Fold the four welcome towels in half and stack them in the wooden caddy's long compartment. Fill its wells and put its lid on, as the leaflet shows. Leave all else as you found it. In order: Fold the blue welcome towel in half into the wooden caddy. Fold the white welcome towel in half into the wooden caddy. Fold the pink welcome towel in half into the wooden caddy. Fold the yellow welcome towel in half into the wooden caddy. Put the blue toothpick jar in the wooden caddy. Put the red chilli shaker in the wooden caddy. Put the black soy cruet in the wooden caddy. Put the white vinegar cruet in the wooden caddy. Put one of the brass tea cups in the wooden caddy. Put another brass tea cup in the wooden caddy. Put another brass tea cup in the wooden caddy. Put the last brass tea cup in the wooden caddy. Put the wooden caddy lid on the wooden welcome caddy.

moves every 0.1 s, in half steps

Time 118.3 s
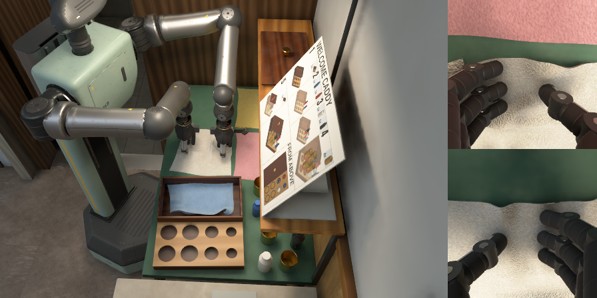C552 R455813497500600501507499600029t500476645i523526647m500523647r477523647e446706432 L495813494500600502492502400031t500526645i523472647m500477647r477478646e498699552

R496504495t500505500i500494500m500495500r500495500 Lt500495500m500504500r500505500
R498504494t500505500m500494500r500495500 Lt500494500i500501500m500506500r500505500
Rt500505500i500499500m500494500r500494500 Lt500494500r500505500
Rt500505500m500494500r500494500 L496504501500500500500t500494500m500506500r500505500
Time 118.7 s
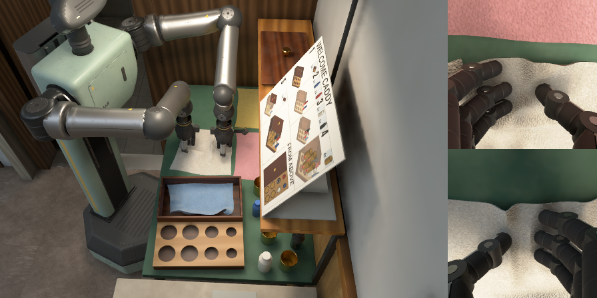C552 R455813497500600501507499600022t500480645i523525647m500520648r477518647e446706432 L495813493500600502492502400022t500522646i523471647m500482647r477484647e498699552

Rt500506499m500498499r500494499 L496504501t500494500m500506500r500505500
R498504494t500506500r500494500 Lt500493499m500506499r500505500
Rt500506500r500494500 Lt500493499m500506499r500505500
Rt500505500r500495500 Lt500493499m500506500r500505500
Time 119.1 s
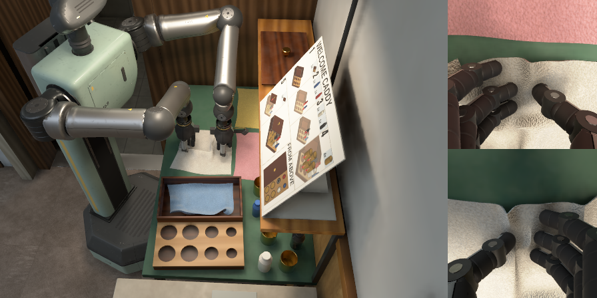C552 R455813497500600501507499600017t500485646i523526647m500519647r477514647e446706432 L495813493500600502492502400013t500519646i523471647m500488646r477489647e498699552

Rt500506500m500499500r500498500 Lt500493499r500505500
R498502494t500506499r500498499 L497502503t500494499m500505500r500505500
Rt500506499 Lt500494500m500506500r500505500
R497504497t500507499 L497504499t500495500m500506500r500506500
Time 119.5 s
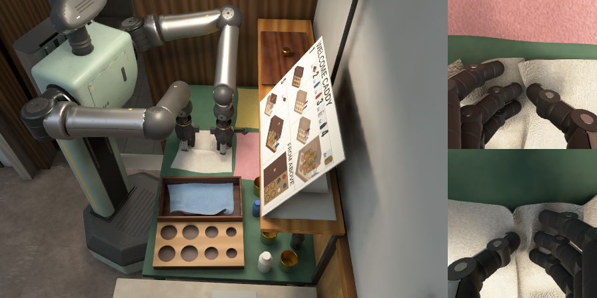C552 R455813496500600500507500600012t500489645i523525647m500519647r477513647e446706432 L495813494500600502492502400002t500513645i523473647m500493647r477493647e498699552

Lt500495500i500499500m500506500r500506500
Rt500506500 L497504497t500494500m500501500r500506500
Rt500505500 L497502497t500494500m500500499r500502499
Rt500505500 Lt500493499
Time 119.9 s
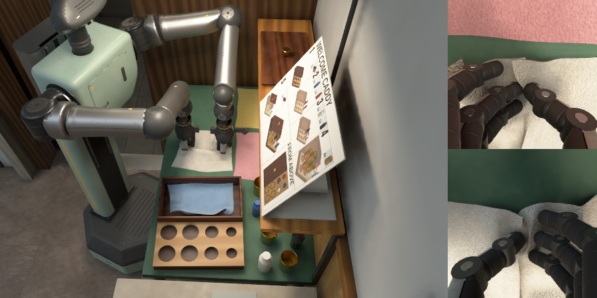C552 R455813496500600500507500600008t500494645i523525647m500520647r477513647e446706432 L495812494500600502492502400000t500510646i523472647m500492648r477495648e498699552

Rt500505497i500496499m500496499r500497499 Lt500489495i500506499m500509497r500509496
Rt500514492i500490497m500490497r500491497 Lt500481489i500512497m500516494r500513494
Rt500522486i500485496m500485495r500486495 Lt500475484i500516496m500521492r500516493
Rt500521486i500486496m500486495r500486495 Lm500521491r500513494
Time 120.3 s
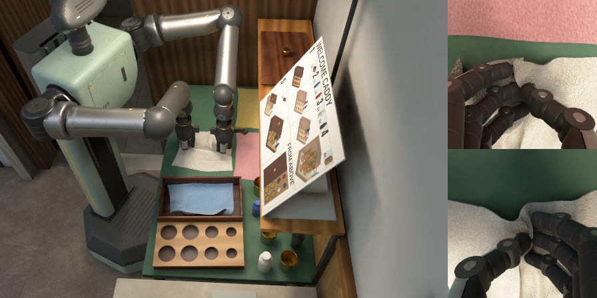C552 R455813496500600500507500600000t500500642i523515644m500517646r477506645e446706432 L495812493500600502492502400000t500506644i523484644m500490648r477506643e498699552

Lt500476485
Rm500485495
R497504499t500518488 Lm500523491
Lt500484490
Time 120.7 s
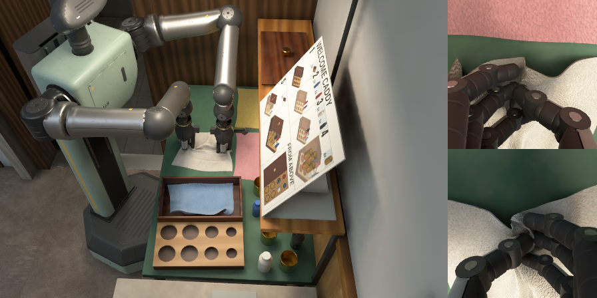C552 R455813496500600500507500600000t500502642i523510643m500518646r477503644e446706432 L495812493500600502492502400000t500498640i523488643m500490649r477513640e498699552

hold
R497502499 Lm500523490
L497504503
R497504499 L497502503
hold
Lr500499500
L497504503
R497502499
hold
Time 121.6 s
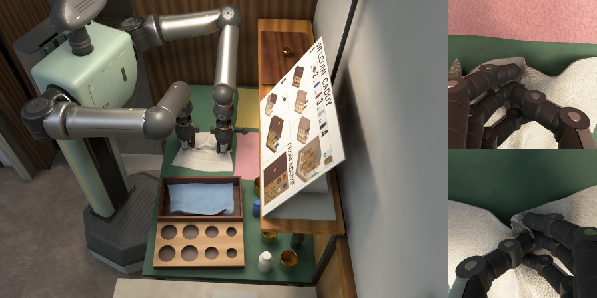C552 R455813496500600500507500600000t500502642i523510643m500518646r477503644e446706432 L495812493500600502492502400000t500497640i523488643m500490649r477512640e498699552

hold
R497504499
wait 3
R497502499
L497502503
hold
hold
R497500499 L497500503
R497498499 L497498503
R497492499 L498494501i500501500
R497486499 L497488499
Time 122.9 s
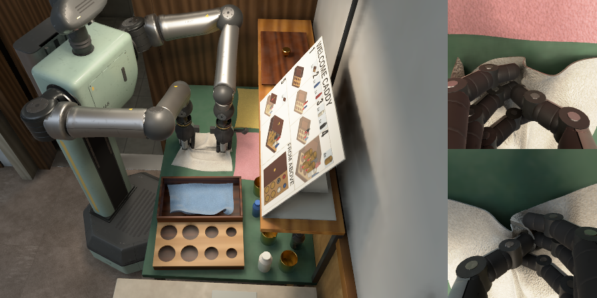C552 R455813496500600500507500600000t500502641i523509643m500519646r477501643e446706432 L495812494500600502492502400000t500497640i523489643m500489650r477512640e498699553

R497482499t500517489 L497484499
R497480499r500496498 L496482500m500525489
R497480499 L496482500
R498480501t500517489i500498500m500483495 L497482499
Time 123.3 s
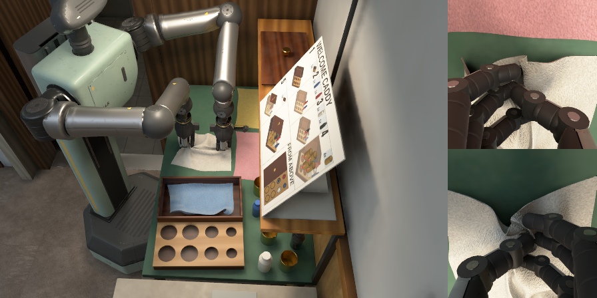C552 R455809496500600500507500600000t500503641i523509643m500519646r477499642e446704431 L495808494500600502492502400000t500497640i523489643m500489650r477512640e498697554

R500482500 L497484499
R499484498 L497486499m500521490r500496501
R497488499t500515490m500481494 L497488499
R497492499i500499499r500498500 L497492499
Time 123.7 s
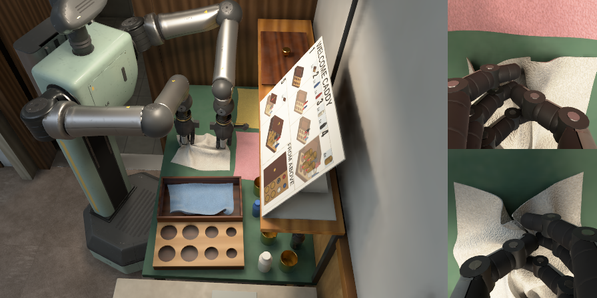C552 R455806496500600500507500600000t500506640i523508643m500521647r477498641e446702431 L495806493500600502492502400000t500497640i523489643m500489650r477510640e497695554

Rt500514490 Lt500490495i500498501m500518492r500496502
Ri500498499m500480493 Lt500497498i500494502m500514494r500494503
Rt500512492m500479493 Lt500503501i500491503m500510496r500492504
Rr500499499 Lt500508502i500490503m500508497r500491504
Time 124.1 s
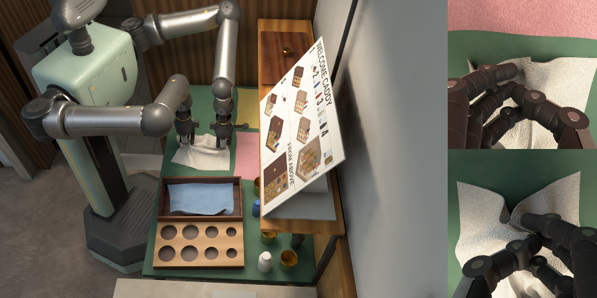C552 R456805496500600500507500600000t500510638i523507642m500521648r477496641e446702431 L495805493500600502492502400000t500498641i523485644m500489650r477504643e497695554

Lm500507497
hold
Rm500478492r500499500
hold
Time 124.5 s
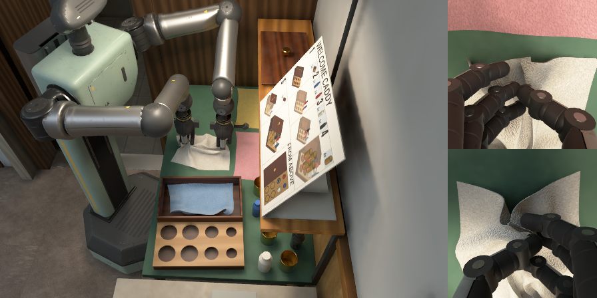C552 R456806496500600500507500600000t500511638i523507642m500521648r477495641e446702431 L495805493500600502492502400000t500504642i523478646m500491649r477498646e497695554

hold
Ri500499500 Lm500504498
Ri500499500 Lt500506502i500502500m500502499r500498501
Lt500504502i500505500
Lt500510502i500511500m500496499r500492501
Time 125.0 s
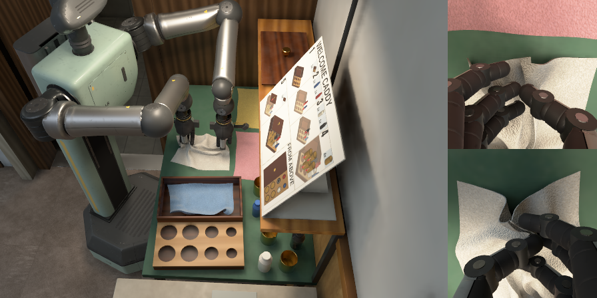C552 R456806496500600500507500600000t500511638i523506642m500521648r477495641e446702431 L495805493500600502492502400000t500507643i523479646m500491648r477497646e497695554

Rr500499500 L496498500t500511501i500507500m500492499r500489500
L494498500t500513500i500501500m500489499r500487500
Lt500513500i500494500m500489499r500487500
Ri500499500 L495498498t500512501i500490500m500489500r500487501
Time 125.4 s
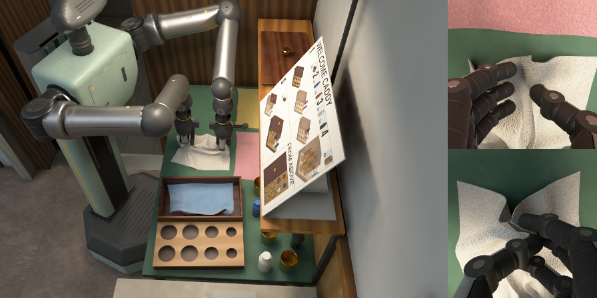C552 R456806496500600500507500600000t500511638i523505642m500521648r477494641e446702431 L494805494500600502492502400018t500518644i523484647m500483647r477485646e497695554

L493498498t500512501i500488500m500489500r500487500
Lt500512501i500487500m500488500r500488500
Rm500477492 L494500500t500511500i500488500m500489500r500489500
L493500498i500492500
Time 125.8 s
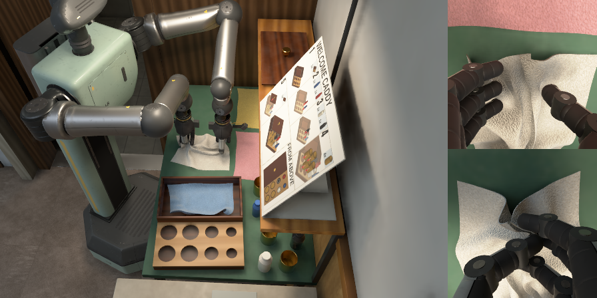C552 R456806496500600500507500600000t500511638i523505642m500521649r477494641e446702431 L494805493500600502492502400044t500531645i523470647m500470647r477471647e497695554

L493498498m500497499
L493498498t500502500
L496504500
L497510499
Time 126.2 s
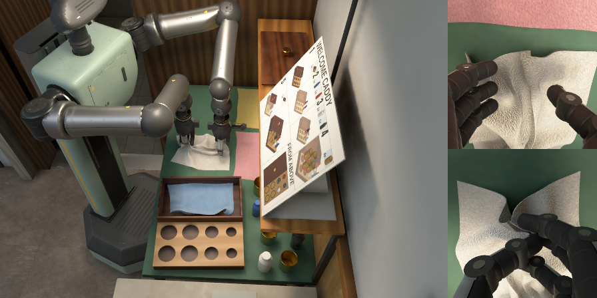C552 R455806496500600500507500600000t500511638i523505642m500521649r477494641e446702431 L493806493500600502492502400051t500535645i523466647m500467646r477467647e497695554

L497512499
L497512499
L497512499
L497512499
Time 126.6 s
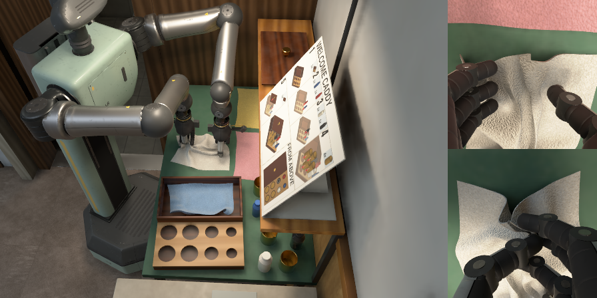C552 R456806496500600500507500600000t500511638i523505642m500521649r477494641e446702431 L493809493500600502492502400051t500535645i523466647m500467646r477467647e498697553

L498512501
L498512501
L497508499
hold
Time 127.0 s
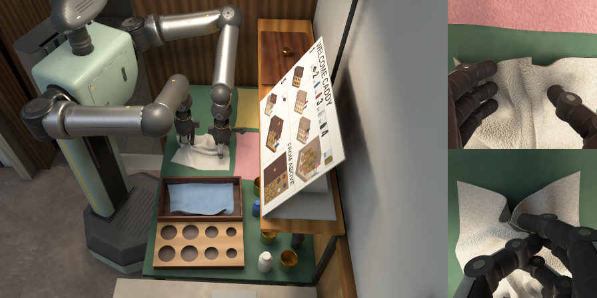C552 R456806496500600500507500600000t500511638i523505642m500521649r477494641e446702431 L493812493500600502492502400051t500535645i523466647m500467646r477467647e498699552

Lm500499501
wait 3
Lm500501500
L498500501
L498502501
L497502499500498500500
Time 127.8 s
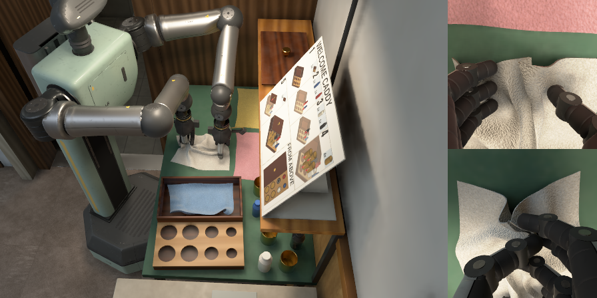C552 R456806496500600500507500600000t500511638i523505642m500521649r477494641e446702431 L493812493500600502492502400052t500535645i523466647m500466647r477467647e498699552

L497502499
L497502499
L496504501
hold
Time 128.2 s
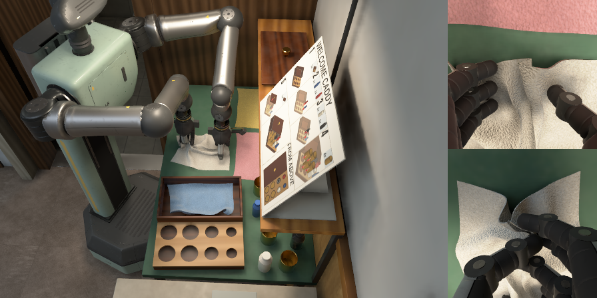C552 R455806496500600500507500600000t500511638i523505642m500521649r477494641e446702431 L493813493500600502493502400051t500535645i523466647m500466647r477467647e498700552

L497504499
L497504499
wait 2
Lt500498501i500503500m500503500r500503500
Lt500494500i500506500m500507500r500507500
L496502501t500491500i500510500m500510500r500510500
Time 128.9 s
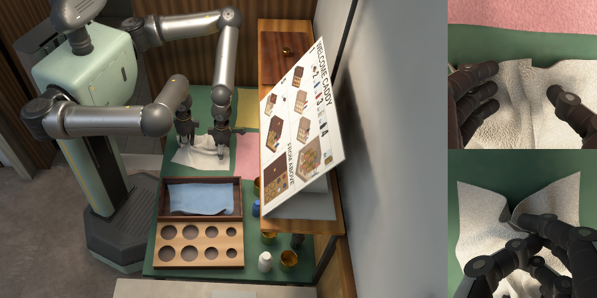C552 R455806496500600500507500600000t500511638i523505642m500521649r477494641e446702431 L493813493500600502493502400049t500534645i523469647m500467647r477470647e498700552

L496502501t500488500i500512500m500512500r500512500
Lt500488500i500512500m500513500r500512500
Lt500488500i500505500m500501500r500506500
Lt500494500i500505500m500499499r500505500
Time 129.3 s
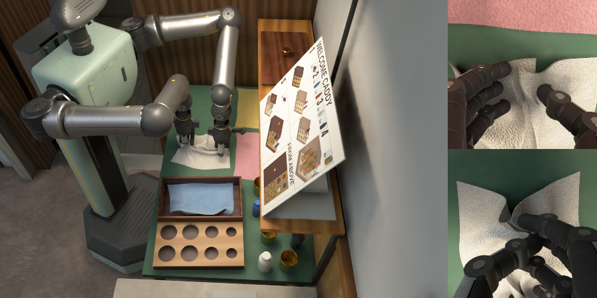C552 R455806496500600500507500600000t500511638i523505642m500521649r477494641e446702431 L493813494500600502493502400033t500523645i523480647m500472647r477481647e498700552

Lt500494500i500504500
Lt500496498i500503499m500506499r500504499
L497502499t500489496i500507498m500510499r500507498
Lt500484493i500511496m500514497r500510496
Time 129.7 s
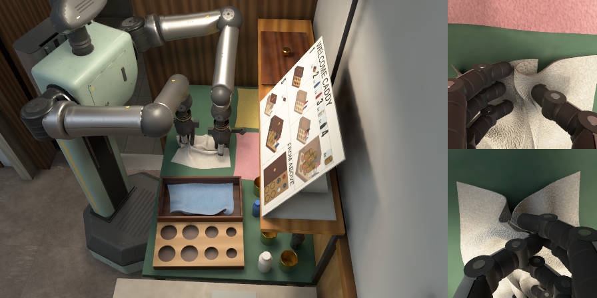C552 R455806496500600500507500600000t500511638i523505642m500521649r477494641e446702431 L493813494500600503493503400022t500516643i523482646m500477646r477485646e498700552

Lt500486494
Lt500490496i500508498m500508498r500506498
L497500499t500496499
L497502499t500500502i500502501m500501501r500502501
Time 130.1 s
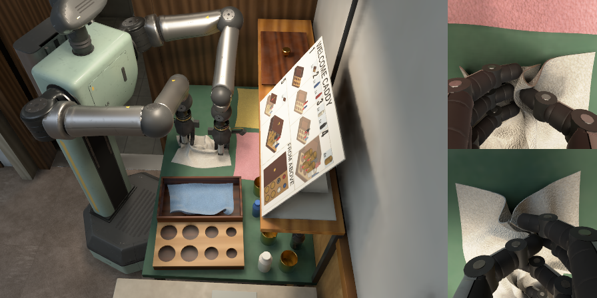C552 R456806496500600500507500600000t500511638i523505642m500521649r477494641e446702431 L493813493500600502493502400004t500507639i523491644m500485644r477491644e498700552

Lt500503502i500499501m500499501r500500501
Lt500504503r500499501
L497502499t500504502i500498501m500499501r500499501
Lt500505503i500498502m500498502
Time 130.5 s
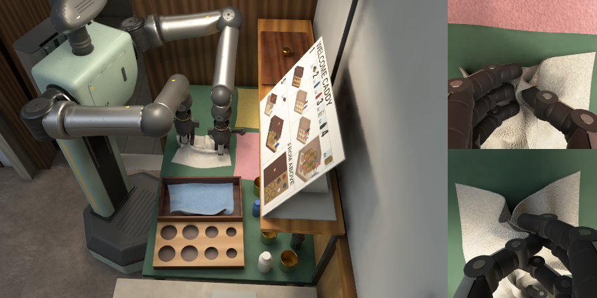C552 R455806496500600500507500600000t500511638i523505642m500521649r477494641e446702431 L493813493500600502493502400006t500509642i523490644m500485645r477491645e498700552

hold
L498504501t500504502r500498501
L498504501r500499501
hold
L498502501t500503501
hold
hold
hold
Lt500502501
Li500498501
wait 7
L498500501t500501501
Lt500496499i500501500m500501500r500502500
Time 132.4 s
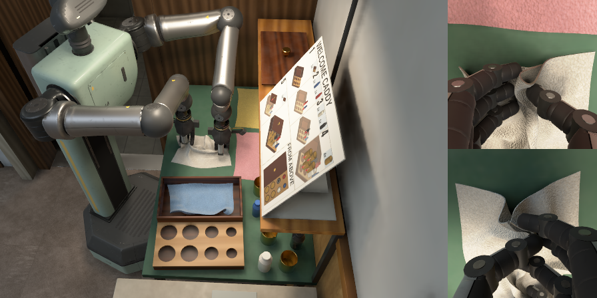C552 R455806496500600500507500600000t500511638i523505642m500521649r477494641e446702431 L493813493500600502493502400010t500513644i523490646m500485646r477491646e498700552

Lt500490496i500504499m500504499r500505498
Lt500486494i500507498m500507498r500508497
Lt500487494
Li500506498m500506498r500506498
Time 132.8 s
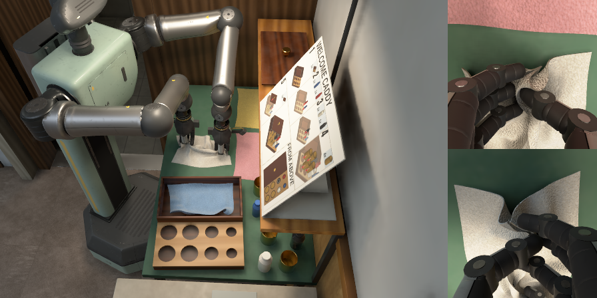C552 R456806496500600500507500600000t500511638i523505642m500521649r477494641e446702431 L493813493500600502493502400002t500506642i523494645m500486645r477496644e498700552

Lm500507498
hold
Lt500491496
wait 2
L497498499i500504499r500504499
R497496499 L497496499t500491496
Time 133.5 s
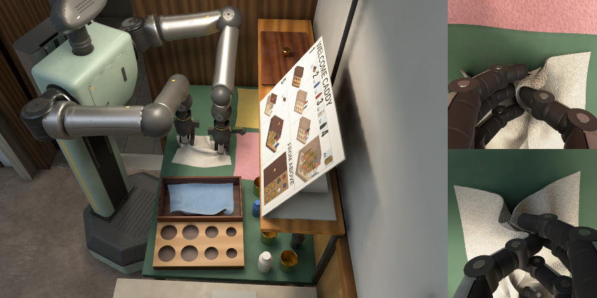C552 R456806496500600500507500600000t500511638i523505642m500521649r477494641e446702431 L493813493500600502493502400002t500506642i523496644m500486646r477497644e498700552

L497490499m500508498
R497496499 L498486501t500490496
R496494500 L498484501i500502499r500504499
R498494501 L497480499i500502499m500509497
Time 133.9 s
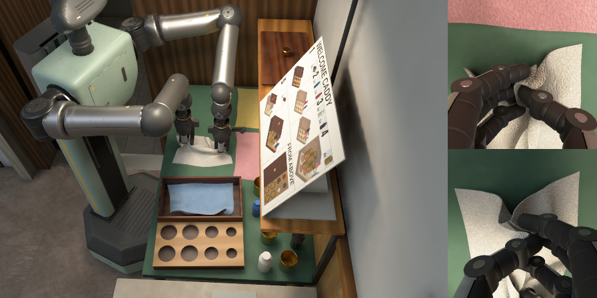C552 R455805496500600500507500600000t500511638i523505642m500521649r477494641e445701431 L493810493500600502493502400001t500504642i523498644m500486646r477498644e498699553

R498494501 L497480499
R497494499 L497480499t500490495i500503499m500510497r500504498
R497494499 L497480499
R497494499 L497480499
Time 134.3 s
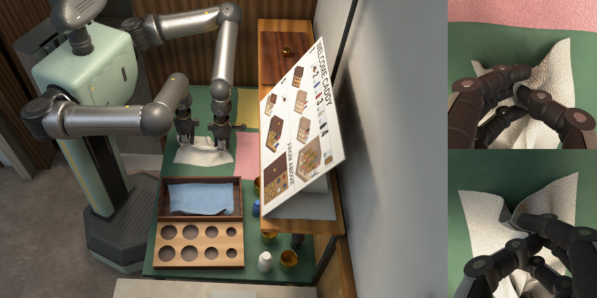C552 R456804496500600500507500600000t500511638i523505642m500521649r477494641e445701430 L493806493500600502493502400000t500503642i523499643m500485647r477501643e498697554

R497494499 L497482499
R497494499 L498484501
L498488501m500511496
L497492499r500502500
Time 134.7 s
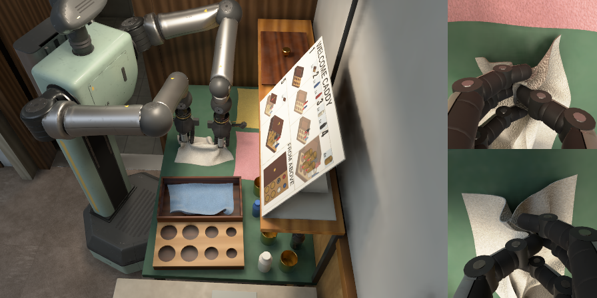C552 R456803496500600500507500600000t500511638i523505642m500521649r477494641e445700430 L493803493500600502493502400000t500503642i523500643m500485647r477501643e497695555

R497498499
hold
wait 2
R497492499 L497492499
R497484499 L497484499
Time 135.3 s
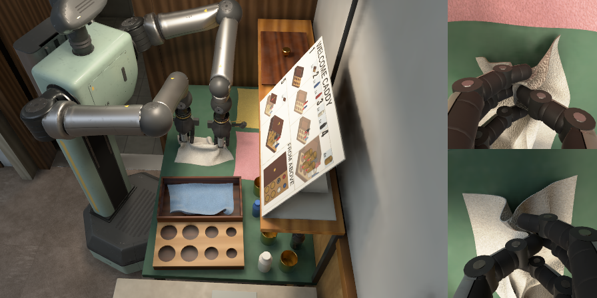C552 R456802496500600500507500600000t500511638i523505642m500521649r477494641e445700430 L493803493500600502493502400000t500503642i523500643m500485647r477502644e497694555

R496476500 L498476501
R496470501 L498468501
R498464501 L497462499
R497462499 L497462499
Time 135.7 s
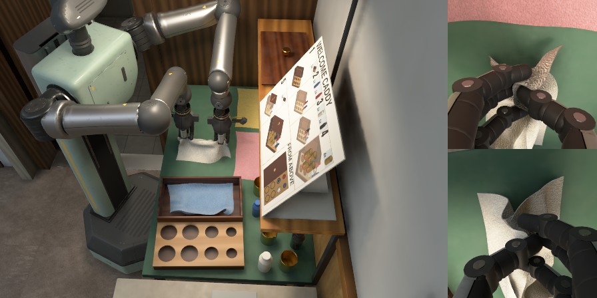C552 R456796496500600500507500600000t500511638i523505642m500520649r477494641e444696429 L493797493500600502493502400000t500503642i523500643m500485647r477502644e496691556

R497462499e491462499 L497464499502500499500
R497466499e489452504 L497466499
R497472499e491464504 L497472499
R496478500 L496478501
